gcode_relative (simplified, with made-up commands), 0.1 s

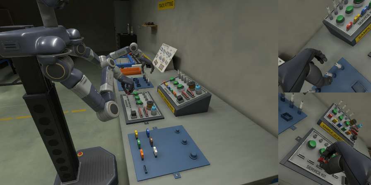R 396 37 80, 0 -1 -100, 100 -1 0, 4, tips 15 37 124, 23 57 125, 6 55 126, -10 42 56, -22 42 51. L 608 298 117, 0 1 -100, -98 21 1, 51, tips 15 -14 125, 24 -80 125, 6 -80 126, -10 -41 66, -21 -39 60. Base. Camera 286 -843 544, 19 86 -47, 98 -22 -1

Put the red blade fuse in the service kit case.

T1 G91 G1 X0.8 Y16.8 Z-4.1 A0.0 B0.0 C0.0 S0.0
T2 G91 G1 X1.4 Y6.9 Z-2.4 A0.0 B0.0 C0.0 S51.0
